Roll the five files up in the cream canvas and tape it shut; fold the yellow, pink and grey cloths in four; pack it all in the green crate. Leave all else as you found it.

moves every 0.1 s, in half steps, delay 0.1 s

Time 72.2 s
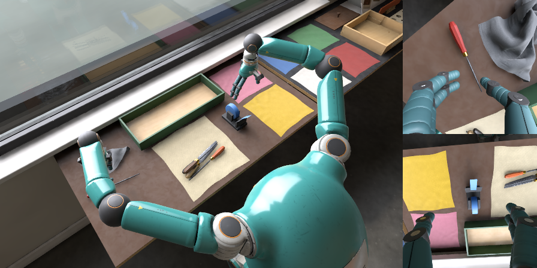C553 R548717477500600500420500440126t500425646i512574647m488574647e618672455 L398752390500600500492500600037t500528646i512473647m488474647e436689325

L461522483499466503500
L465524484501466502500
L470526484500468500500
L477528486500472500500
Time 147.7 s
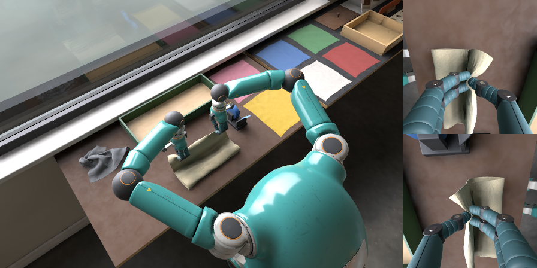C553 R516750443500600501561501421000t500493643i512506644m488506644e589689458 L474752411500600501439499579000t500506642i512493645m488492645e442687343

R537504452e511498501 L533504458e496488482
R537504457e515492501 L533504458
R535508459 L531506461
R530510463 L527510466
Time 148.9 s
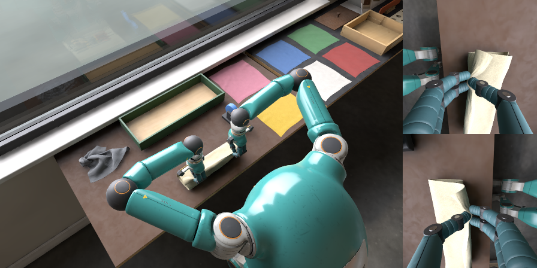C553 R534760420500600500561500421000t500493643i512506644m488506644e596692460 L490761390500600500439500580000t500506642i512493645m488492645e439688336

R512520486 L509518489
R511518488 L509516489
R510516491 L506514492
R506512494 L504510494
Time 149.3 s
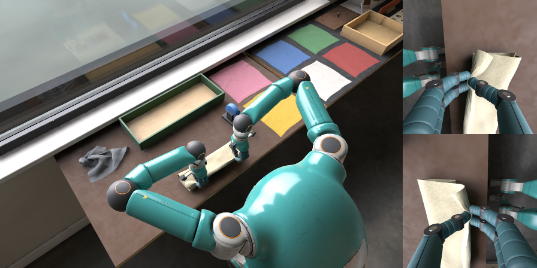C553 R537764416500600500561500421000t500493643i512506644m488506644e596694460 L492765387500600500440500580000t500506642i512493645m488492645e439690336

R503510495e501498502 L501508497
L499504498
hold
hold
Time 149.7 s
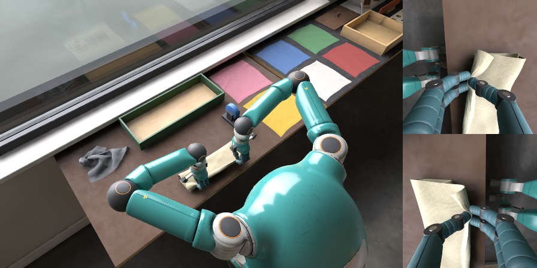C553 R538767415500600500561500421000t500493643i512506644m488506644e596695460 L493767386500600500440500580000t500506642i512493645m488492645e439691336

hold
R502502499 L502502499
R503502497 L503504497
R504504494 L504504494e500496500
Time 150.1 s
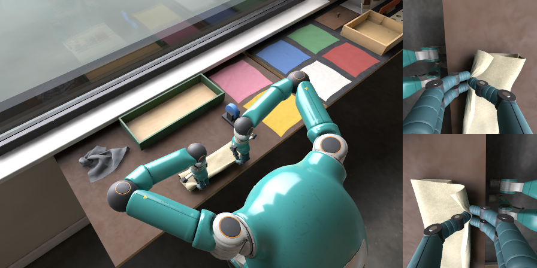C553 R538767415500600500561500421000t500493643i512506644m488506644e596695460 L493767386500600501439500580000t500506642i512493645m488492645e439692336

R504506494 L504506494e500494500
R504508494 L505508496
R504510494 L504510494
R504510494 L504510494
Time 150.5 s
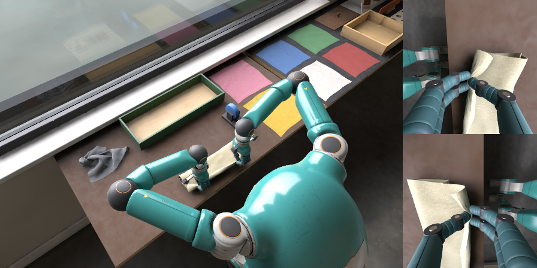C553 R539768414500600500561500421000t500493643i512506644m488506644e595695460 L494768385500600500439500580000t500505642i512493645m488492645e439691337

R503510495 L504510494
R503510497 L504510494
R503510497 L503508497
R501508497 L501508497
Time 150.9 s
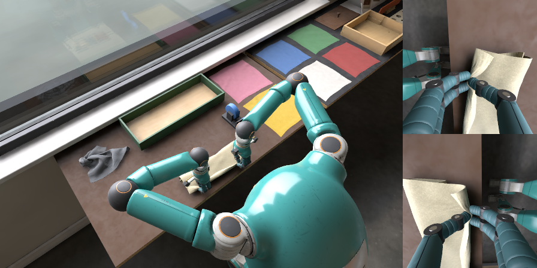C553 R539770413500600500561500421000t500493643i512506644m488506644e595697460 L495770384500600500439500580000t500505642i512493645m488492645e439693337

R501506497 L501506497
hold
hold
hold
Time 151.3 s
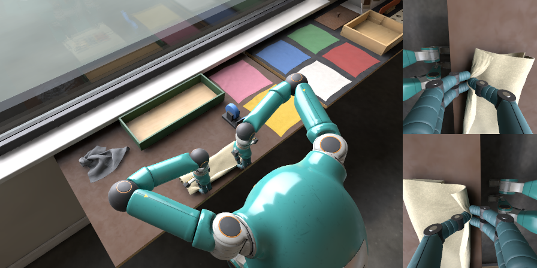C553 R540771412500600500561500421000t500493643i512506644m488506644e595698460 L495772384500600501440500580000t500505642i512493645m488492645e439693337

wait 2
Rt500514492i500489495m500489495 Lt500487493i500512494m500513494
R500498500t500507497i500495498m500495498 L501500497t500495498i500506497m500507497
R502498499t500496502i500504502m500505502 Lt500506503i500497501m500498501
R502498499t500492503i500507502m500508502 L500498500t500509504i500494502m500494502
R502498499t500488503i500511502m500511502 L502496499t500513503i500491501m500491501
Rt500491501i500508501m500508501 Lt500509502i500493501m500493501
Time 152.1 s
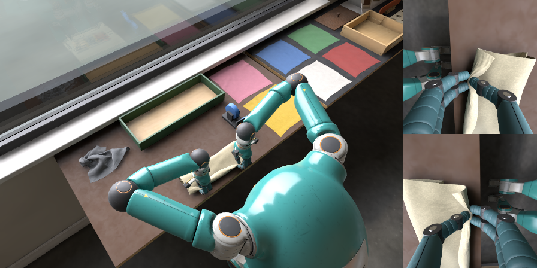C553 R540771412500600500561500421002t500490644i512509646m488510646e595697460 L496772383500600500440500580003t500510644i512490646m488490646e439693337

R499496498t500494500i500506500m500506500 L501498497t500506500i500494500m500494500
R499496498i500503500 L501496497
R502496499t500496500i500504500m500504500 L501494497t500504500i500495500m500495500
R502496499 L500494500
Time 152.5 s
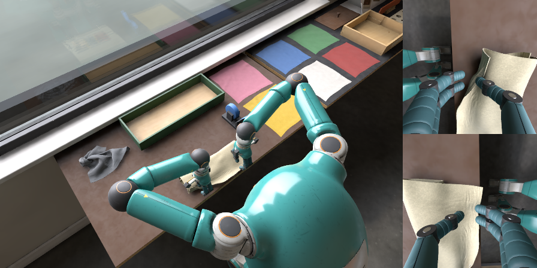C553 R540770412500600500561500421020t500481645i512518646m488518646e595697460 L496771383500600501439500580020t500519645i512482646m488482647e439693337

R500492500t500496500i500504500m500504500 L501492502t500504500i500495500m500496500
R496486499t500498500 L501488502t500503500i500497500
R492482501t500497500i500503500m500503500 L501484504t500504500i500496500m500496500
R489480499 L501480504
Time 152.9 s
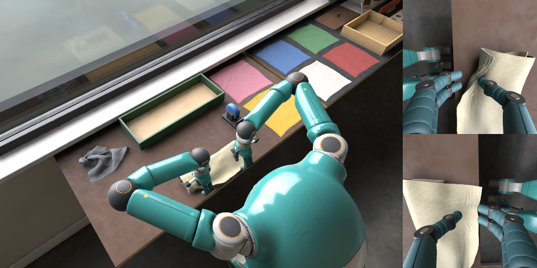C553 R540769412500600500561500421028t500477645i512522647m488522647e595696460 L496769383500600501439500580029t500523646i512477646m488478647e439692337

R487478500t500497500i500503500m500503500 L502480506t500504500i500496500m500496500
R484480501m500502500 L502482508
R484488501 L502488508t500503500i500497500m500497500
R484494503 L501494508
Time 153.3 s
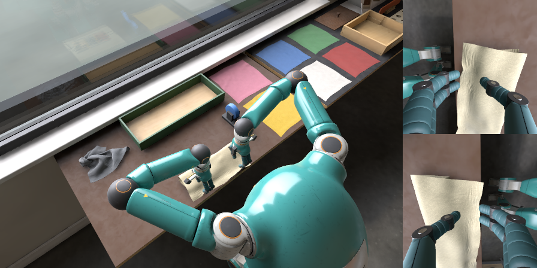C553 R537764412500600500561500421034t500474645i512525647m488525647e593694460 L497765384500600500439500580037t500528646i512473647m488474647e439690337

R482498504t500501500 L501498508i500499500m500499500
R482500504 L499500511
R483500505t500502500i500498500m500498500 L499500511
R481500506t500501500i500499500m500499500 L499500509
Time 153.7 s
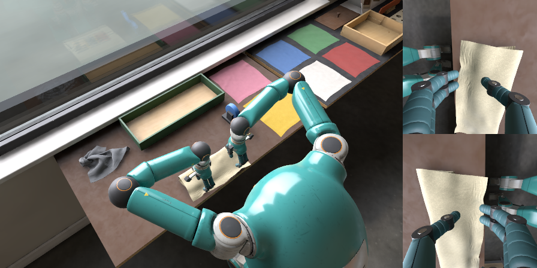C553 R533763413500600500561500421034t500474645i512525647m488525647e590694459 L497764386500600500439500580040t500529646i512472647m488472647e440690339

R483500505t500502500i500498500m500498500 L499500509
R487500506t500500501i500499500m500499500 L498500507
R493500504t500499500 L497500505
R496500501t500499500
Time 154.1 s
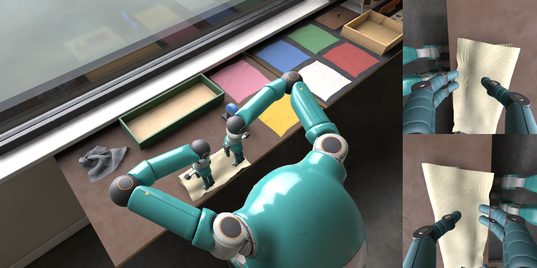C553 R530763414500600500561500421031t500476646i512524647m488524647e588694459 L496764388500600500439500580040t500529646i512472647m488472647e440690340

hold
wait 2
R500502500 L500502500
R499504503 L500504500
R497506503 L500506500
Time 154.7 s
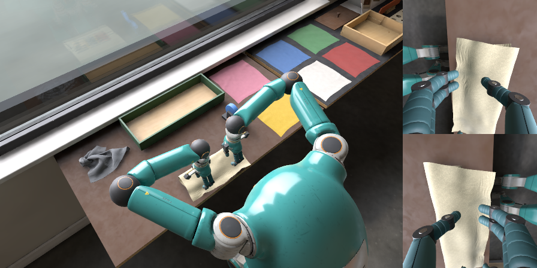C553 R529763414500600500561500421032t500475646i512524647m488524647e588694459 L496764388500600500439500580040t500529646i512472647m488472647e440690340

R496506506 L501508502
R496506506 L499508503
R494506506 L499508503
R494508506 L498508501
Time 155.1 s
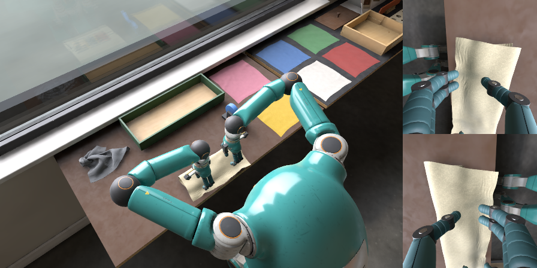C553 R529765415500600500561500421032t500475646i512524647m488523647e588695459 L496765389500600500439500580040t500529646i512472647m488472647e440691340

R496508506 L500508500
R497504505 L500506500
R499502503 L500504500
R499502503
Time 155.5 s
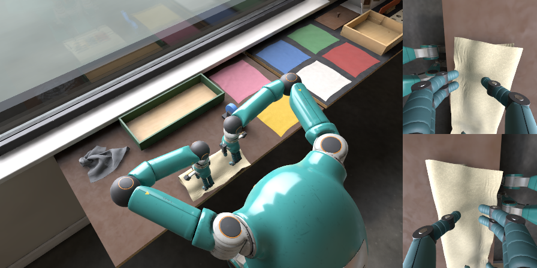C553 R527766417500600500561500421032t500475646i512524647m488523647e588696459 L496767389500600500439500580040t500529646i512472647m488472647e440692340

hold
hold
hold
L500502500
R500502500
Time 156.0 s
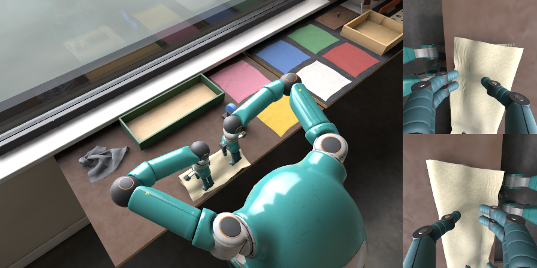C553 R527766417500600500561500421032t500475646i512524647m488523647e588696459 L496767389500600500439500580040t500529646i512472647m488472647e440692340

R500504500 L500504500
R500504500
R500504500 L500504500
R500504500 L500504500
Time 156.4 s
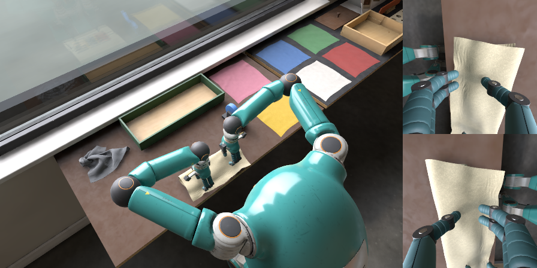C553 R527767417500600500561500421032t500475646i512524647m488523647e588696459 L496768389500600500439500580040t500529646i512472647m488472647e440692340

R500504500 L500504500
R500504500 L501504502
R499504503 L497504503
R496504506 L494504506
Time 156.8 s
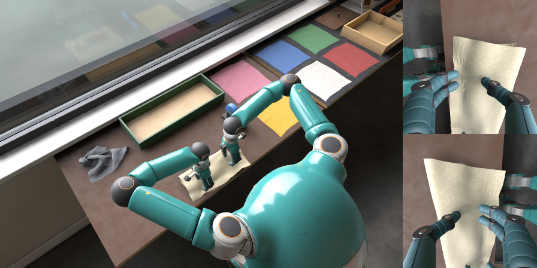C553 R527768417500600500561500421032t500475646i512524647m488523647e588697459 L496769389500600500439500580040t500529646i512472647m488472647e440693341

R492504509 L492504509
R491504511 L491504511
R491504511 L491504511
R491504511 L491502511
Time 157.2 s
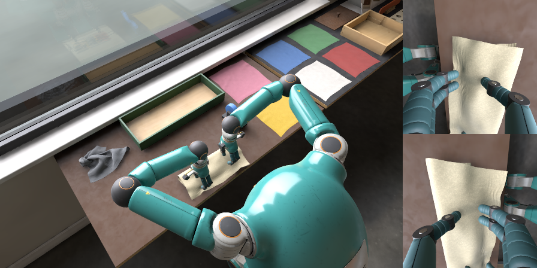C553 R526769419500600500561500421031t500475645i512524647m488523647e587698459 L494769391500600501439499580039t500529645i512472647m488472647e440693341

R491504511 L491502511
R491504511 L491502511
R491502511 L491502511
R491504511t500497501 L491502511
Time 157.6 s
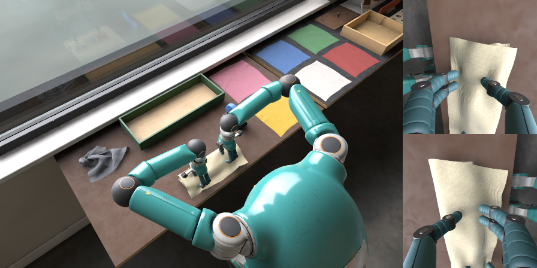C553 R524769421500600500561500421029t500477645i512524647m488523647e587698459 L492770393500600500439500580039t500528645i512472647m488472647e440694341

R491504511t500496501 L491502511
R492504513 L491504511t500502500
R491504511t500495501 L492504513
R491504511t500495502 L492502513
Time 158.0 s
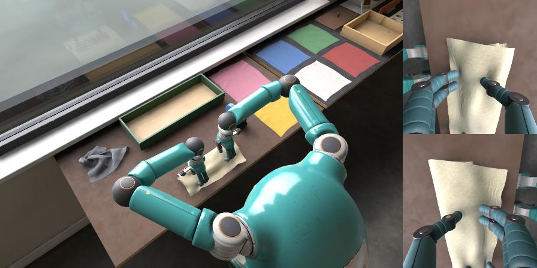C553 R522769424500600500561500421029t500477645i512524647m488523647e587698458 L491770396500600500439500580038t500527645i512472647m488472647e441694341

R491504511t500494502 L491502511t500504501
R491504511 L491502511
R491504511 L491502511
R492504513 L491504511
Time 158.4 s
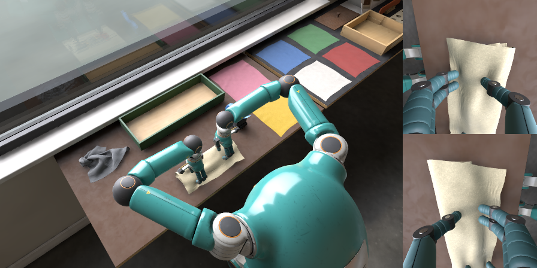C553 R520769426500600501561501421030t500476645i512524647m488523647e586698458 L489770398500600500439500580039t500528645i512472647m488472647e441695342

R493504511t500495501 L493504511
Rt500495501 Lt500504501
Rt500495501
hold
hold
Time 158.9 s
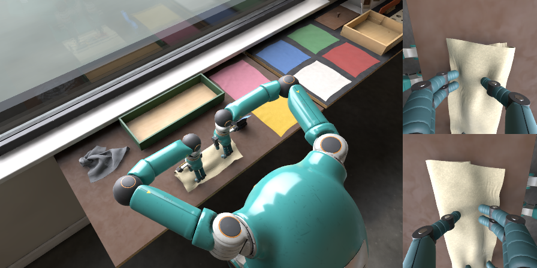C553 R519769427500600501561501421032t500474646i512524647m488523647e586698458 L488770400500600500439500580039t500528645i512472647m488472647e441695343

R500504500503500501500t500495501i500501500m500502500 L500504500503500501500
R500504500506500504500t500493501i500503500m500503500 L500504500505500503500t500505501m500499500
R500502500508500506500t500493501m500503500 L501504497506500504500
R500502500511500509500t500492501i500504500m500504500 L501506497506500506500
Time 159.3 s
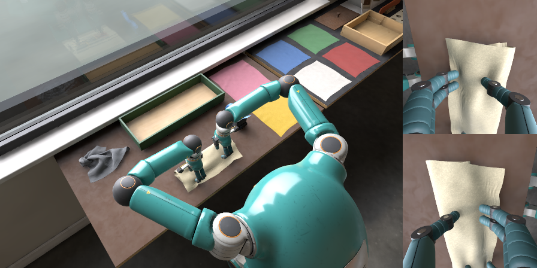C553 R519769428497600504561504421037t500471646i512525647m488525647e586698458 L488770400498600503439496580040t500529645i512472647m488472647e441695342

R500502500512500511500t500494500i500503500 L501508497509500508500t500504501
R500502500514500512500t500494500i500504500m500504500 L499508498511500509500t500504501i500499500
R500506500514500512500t500498499 L501508497514500510500
R499510498514500512500t500501499i500504500m500504500 L501510497516500512500
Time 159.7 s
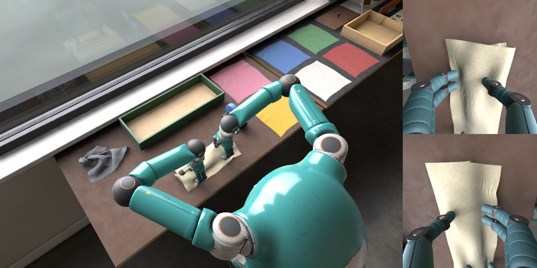C553 R519769428489598514560518422048t500464646i512529647m488529647e587698459 L488771399492599511440486579042t500531646i512472647m488471647e441695342

R500514500516500512500 L501510497514500512500
R500512500516500512500t500504500i500501500m500500499 L499508498514500510500t500501500m500501500
R500508500512500511500t500503500i500497500m500497500 L500506500511500509500t500496499i500503499m500503499
R500506500509500508500t500503500 L500506500508498506500t500492498i500506499m500506499
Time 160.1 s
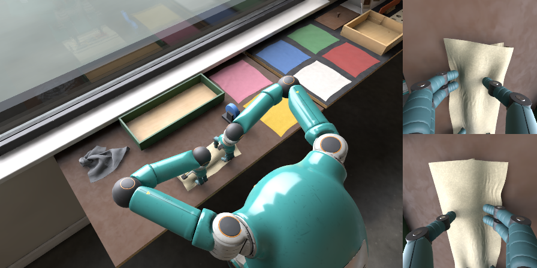C553 R519771428481595525558532425048t500466645i512532647m488531646e587699458 L488772399484596523442472576043t500531646i512471647m488472647e440696341

R499504503506500504500t500504500m500498500 L500504500506500504500t500488497i500509498m500509498
R497504503506500504500t500509498i500494499m500494499 L498504501506500504500t500487497i500509498m500509498
R497504503506500504500t500514497i500490498m500490498 L498504501506500504500t500489497i500508498m500508498
R497504503506500504500t500513497i500490498m500490498 L498504501506500504500t500491498i500507499m500506499
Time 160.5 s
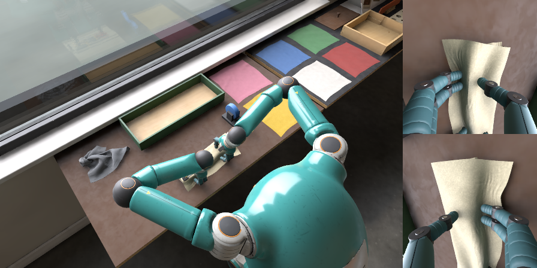C553 R518772429476592531556539427038t500472645i512527646m488527646e587700458 L488772400480594528443465574025t500521643i512479645m488481645e440697342

R497504505505500503500t500511497i500491498m500491498 L498504501503500503500i500507499
R497506505505500503500t500509498i500493499m500492499 L497504503503500503500t500494499
R498506507505500503500t500507499 L495506504503500503500t500495500
R497506505t500505500 Lt500497500i500505499m500502500
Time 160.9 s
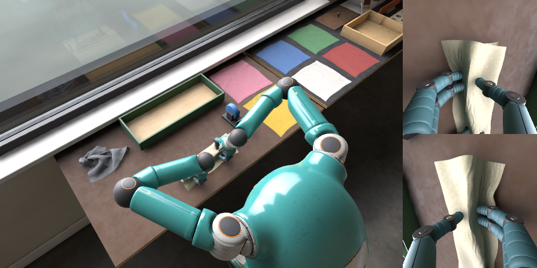C553 R518772429473590534555544429022t500480643i512519645m488521645e586701458 L487772400477592531444461573019t500518643i512480645m488483645e440697342

Rt500503500i500498500m500496500 L498506501500500500500t500498501i500504500m500501501
R499506504500502500500t500501500i500499500m500498500 Lt500499501i500502500m500500501
Rt500500501i500500501 Lt500500501m500499501
Ri500501501m500499500 Li500501500
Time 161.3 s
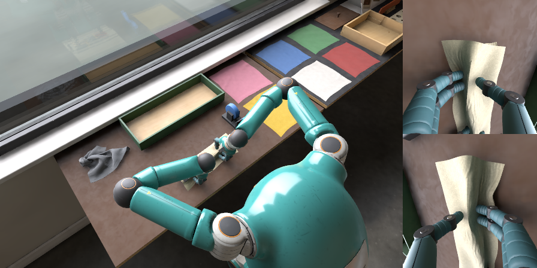C553 R517772429473589536554545429023t500480644i512519645m488521646e586701458 L487772400476592532444460573020t500519644i512481646m488483646e440698342

Rt500499501 Lt500501501
Lm500499501
Rm500499500 Lt500501501
Ri500501500 Li500501500m500499500
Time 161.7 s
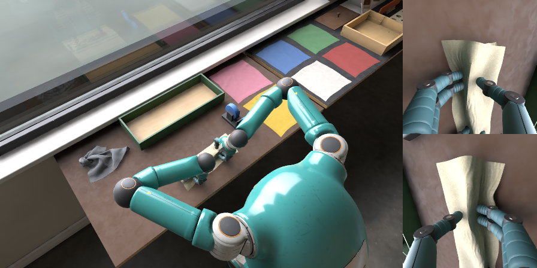C553 R517772429472589536554545429025t500478645i512520646m488521646e586701458 L487772401476592532444460573022t500520645i512480646m488482646e440698342

hold
Rt500499500
Rm500499500 Lt500501500
R499506504t500502500i500498500m500498500 L497506503t500499500i500502500m500501500
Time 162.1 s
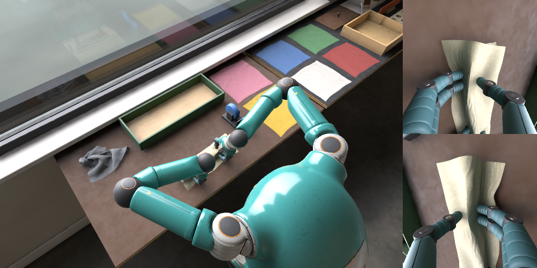C553 R517772429473589536554545429026t500477645i512520646m488521646e586701458 L487772401476592532444460573023t500521645i512480646m488481646e440698342

R497506505t500505499i500496499m500496499 Lt500497500i500503500m500502500e501496502
R498506507t500509498i500494498m500493498e497496499 L497506503t500494499i500506499m500504499
R496506508t500514496i500491497m500489497 L497506503t500489497i500509498m500508498
Ri500491497m500489497 L495506504t500487495i500512496m500510496
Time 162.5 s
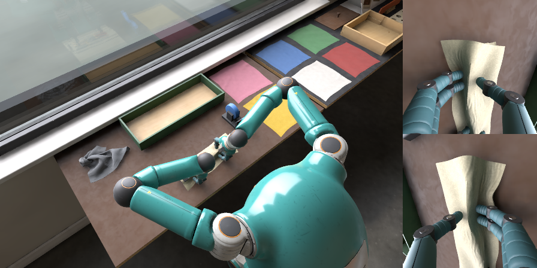C553 R517772430473589536554545429022t500480644i512518645m488520646e586701458 L487772401476592532444460573021t500520645i512480647m488483646e441697342

R496506506t500512496m500489497 Lt500486495i500512496
R496506508t500510497i500493499m500491498 L497508503i500512496m500508497
Rt500509497i500494499m500492498 L497508503
R497506505t500509497m500492498
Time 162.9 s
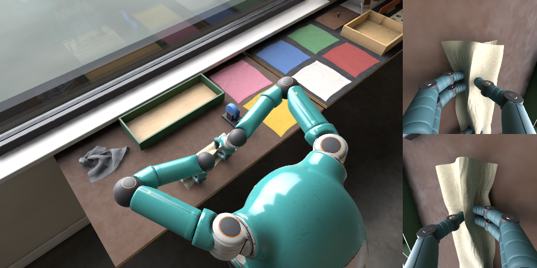C553 R517772430473589536554545429011t500486643i512513644m488515645e586700458 L487772401476592532444460573014t500516643i512483646m488487644e441697342

Rt500510497i500494498m500491498
R497506505i500494498m500491498 L496508501m500506498
Rt500509497
R496506508m500491497 L494508502
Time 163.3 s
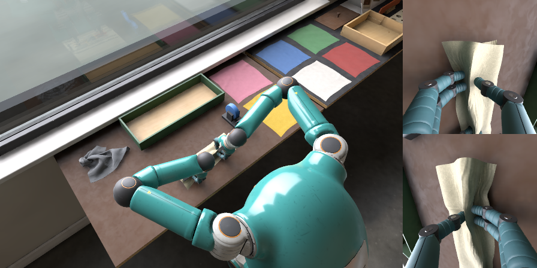C553 R517772430473589535555545429007t500488643i512510644m488514645e586700458 L487772402476592532444460573013t500516643i512483645m488487644e441697342

Rt500509496i500495498m500490497
L496508501
R499504504 L496506501
Ri500495498
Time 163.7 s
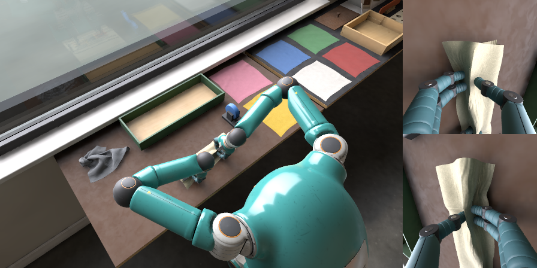C553 R516772431473590535555545429006t500488643i512509644m488513645e586700458 L486772402476592532444460573013t500516643i512484645m488488644e441697342

R497504505 Lm500506498
Rt500509497 Li500510497
hold
Lt500489496
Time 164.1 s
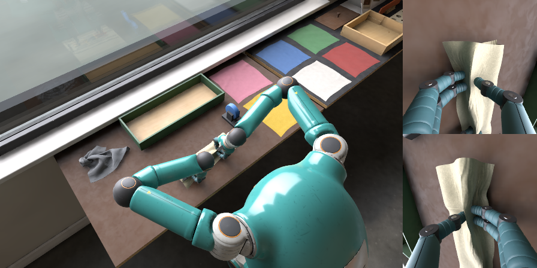C553 R516771431473590535554545429005t500489643i512509644m488513645e586700458 L486771402476592532444460573012t500516643i512484645m488488644e441697342

Ri500494498
Rt500509496
R499504504499500498500m500490497 L498506501
L496504501
R499500504497500499500 L496502501
R499498503497502497500t500510496 L496498501
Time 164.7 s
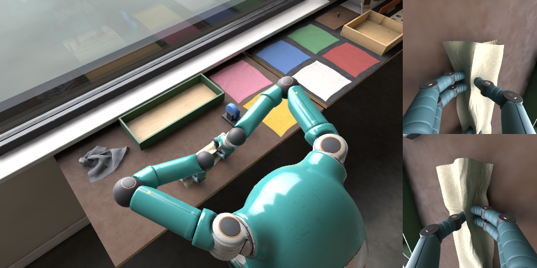C553 R516771431473590535555544429005t500489643i512509644m488513645e586700458 L486771402476592532444460573012t500515643i512484645m488489644e441697342

R497496503497502497500 L497496503497500499500i500510497m500506498
R497494503495500497500i500494498 L497494503t500491497
R499494503495500497500m500490497 L497492503i500508497m500506498
R499492503497500497500i500493498 L497490503t500492497
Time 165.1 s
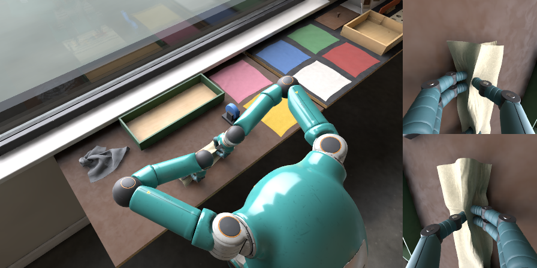C553 R516770431475591532555541428004t500490643i512509645m488512645e586699458 L486771402477592531444461573006t500511642i512488645m488489644e440696342

R498492501496500495500t500510496 L497490503497500499500t500492497i500508498m500507498
R498492501494500496500 L497490503495500497500
R499492503492500494500i500492497m500491497 L496492506492500494500t500492497i500508498
R497490505491500492500 L496490506491500492500t500491497i500509497m500507498
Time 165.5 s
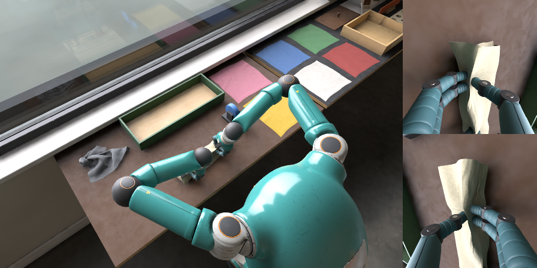C553 R516769431478593529557537426002t500490643i512509645m488510645e586698458 L485768403478593529443463574004t500510643i512489645m488490645e440694341

R496490506491500490500t500511496 L496488506491500492500
R496490506489500491500 L494488508491500492500t500491496m500508497
R496490508489500493500t500511495m500491496 L493490511489500491500t500490496i500509497m500509497
R494488508489500493500t500511495i500491497m500490496 L493490511489500491500
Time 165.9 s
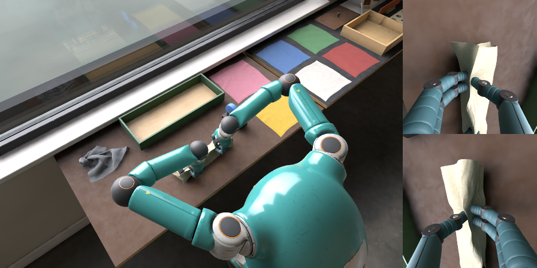C553 R515767432484596522559527424002t500490644i512509645m488510646e587696458 L484766404483596522442472576003t500510643i512490646m488490645e440693341

R492490509489500491500 L492490509489500491500e503486503
R492490509489500491500 L490490509489500493500t500490495i500510496m500510496e504488505
R492492509489500491500t500512495 L491492511489500491500
R492492509489500491500i500490496m500490496 L492494513488500489500t500489495
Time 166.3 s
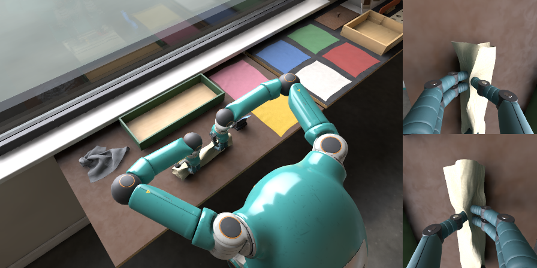C553 R514765434490599513560517422001t500490644i512509646m488509646e586696458 L483764406490598514440483578002t500509644i512490646m488490646e441691342

R493494511488500489500 L490494514488500489500
R491494511488500489500t500512494 L488494514487500492500
R491494511489500491500 L488496514487500492500
R491496511489500491500e488496495 L490494514489500491500
